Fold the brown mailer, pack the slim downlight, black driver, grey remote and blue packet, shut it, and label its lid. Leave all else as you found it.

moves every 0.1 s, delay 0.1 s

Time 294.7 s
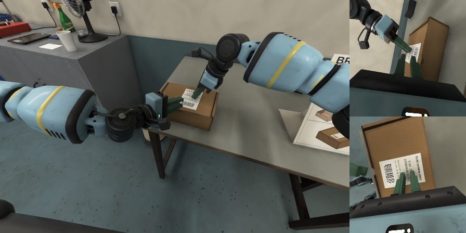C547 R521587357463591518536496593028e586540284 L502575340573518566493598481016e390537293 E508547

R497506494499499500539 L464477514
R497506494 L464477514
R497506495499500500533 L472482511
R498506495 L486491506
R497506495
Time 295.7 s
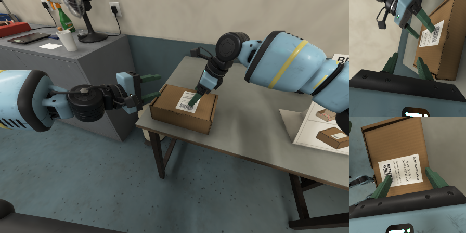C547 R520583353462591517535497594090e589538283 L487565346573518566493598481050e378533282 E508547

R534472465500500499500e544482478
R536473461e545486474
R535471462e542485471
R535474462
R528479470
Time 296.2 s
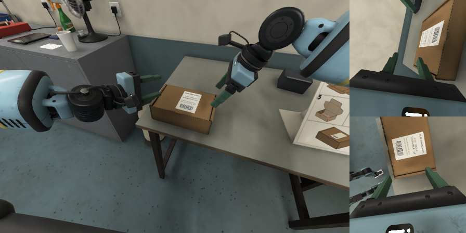C547 R538568334463591518535496594090e612530269 L487565346573518566493598481050e378533282 E508547

R514490485
hold
hold
R500500500
hold
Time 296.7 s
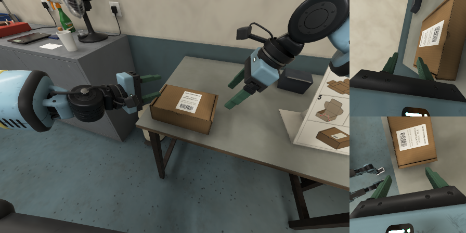C547 R542566330463591517535497594090e615530266 L487565346573518566493598481050e378533282 E508547

hold
R501500500 L501500500
hold
hold
hold
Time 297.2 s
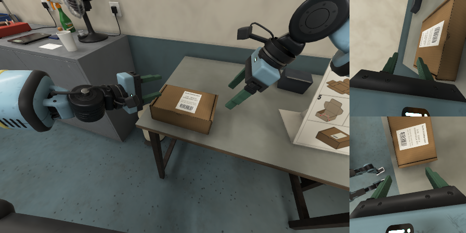C547 R542566330463591517535497594090e615530266 L487565346573518566493598481050e378533282 E508547

R481511506500500500460 L492496495
R462521512500500500460 L484493491
R453526514500500500460e469507524 L479492489
R454525514501500500460e468506523 L479491489
R456524514501500500460e466508522 L481491488
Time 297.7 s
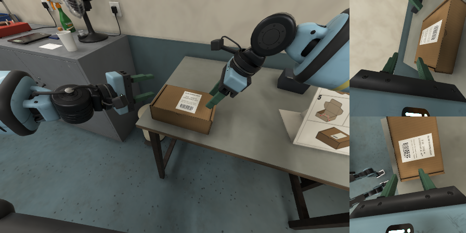C547 R525576336463591517535497594042e603533276 L479562341573518566493598481050e371532275 E508547

R458524513500500500471e465510520 L481491488
R473514508e478506512 L481491489e483503477
R490505503e493501503 L482491490e485505478
R501505500 L490495493e490505486
R502508500 L497498498
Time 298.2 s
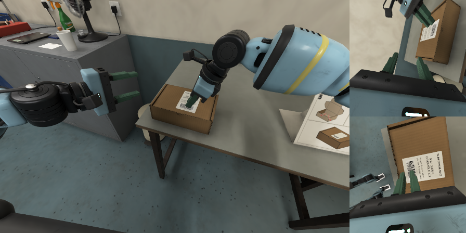C547 R513582339463591517535497594013e593535282 L470557336573518566493598481050e363533264 E508547

R501510501
R500511500
R500510499
R500509499
R500506500
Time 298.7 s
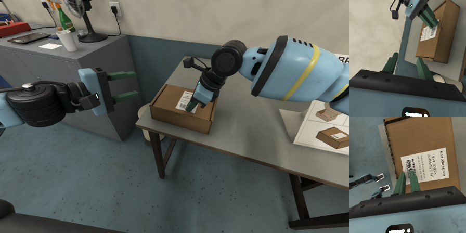C547 R513587339463591517535497594013e594538282 L470557336573518566493598481050e363533264 E508547

hold
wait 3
L499501501
L499501502
hold
hold
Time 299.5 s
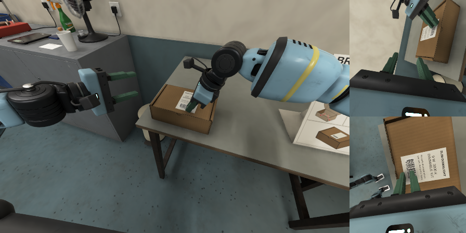C547 R513587339463591517535497594013e594538282 L470557336573518566493598481050e363533264 E508547

hold
R500495500
R502485497
R511472481
R522466462500500500540e533479479
R528464453500500500540e540479473
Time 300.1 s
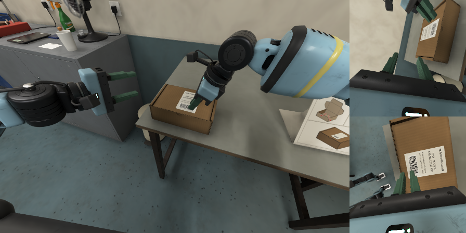C547 R518577331463591517535497594016e601532277 L470557336573518566493598481050e363533263 E508547

R529465452500500500540e538480470
R528465453500500500529
R526467456
R516479471
R506493489
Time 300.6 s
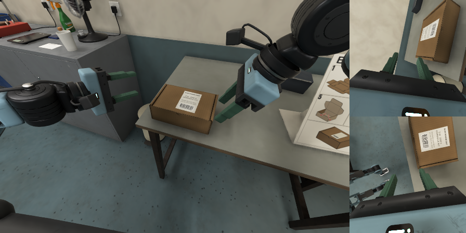C547 R530560309463591518535496593060e617525263 L470557336573518566493598481050e363533264 E508547

hold
hold
hold
hold
hold
R499500501
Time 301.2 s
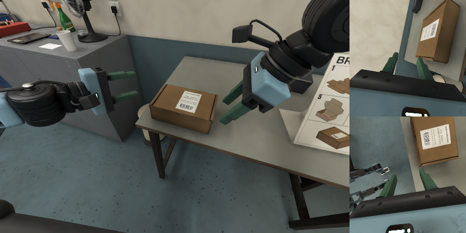C547 R531560308463591517535496594060e617525262 L470557336573518566493598481050e363533264 E508547

hold
hold
hold
hold
hold
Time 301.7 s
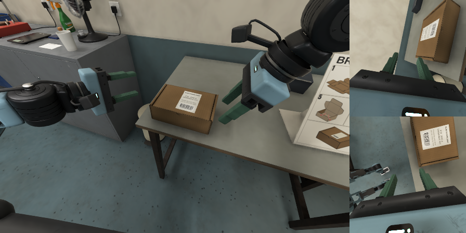C547 R530560309463591517535496594060e617525263 L470557336573518566493598481050e363533264 E508547

hold
hold
hold
hold
hold
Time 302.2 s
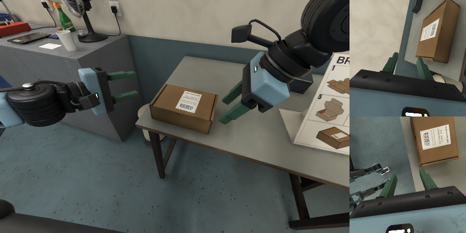C547 R530560309463591517535496594060e617525263 L470557336573518566493598481050e363533264 E508547

done
